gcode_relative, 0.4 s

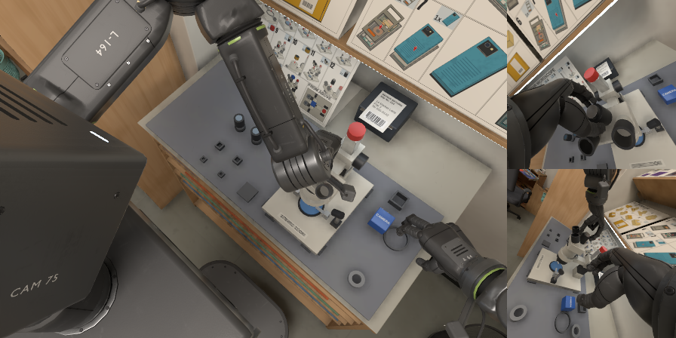R 407 -233 268, 9 24 -97, 36 90 26, 45, tips 12 11 104, 20 68 105, 5 68 105, -8 34 55, -18 33 50. L 436 -19 254, 3 -2 -100, -96 -26 -2, 37, tips 12 -14 105, 20 -64 106, 6 -65 106, -8 -34 55, -18 -33 49. Base. Camera 144 -141 883, 28 32 -91, 68 -73 -5

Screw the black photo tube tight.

T1 G91 G1 X0.0 Y-0.3 Z-0.1 A0.0 B0.0 C0.0 S44.6
T2 G91 G1 X-0.2 Y0.2 Z0.3 A-0.8 B0.1 C26.6 S37.4
T2 M100 (little) 0.8 0.1 1.2
